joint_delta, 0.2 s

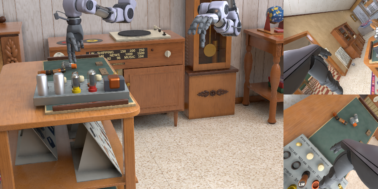R joints 38 -3 71 -3 -109 128, 612 -247 163, 37 47 -80, -48 -64 -60, 96, tips 15 -11 123, 26 104 125, 5 105 125, -11 40 66, -27 38 59. L joints -17 3 135 0 -45 0, 455 282 250, 59 4 -80, -80 5 -59, 96, tips 15 12 123, 26 -105 124, 5 -106 125, -16 -106 122, -40 -102 103. Torso joints 609. Base. Camera 2042 997 573, -81 -50 -31, -52 85 -2

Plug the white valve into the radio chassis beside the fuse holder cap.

R484547530589488407483t500514501i499488501m500490500r500500499l500500500 L501498500500500498500t500500500 B500500500
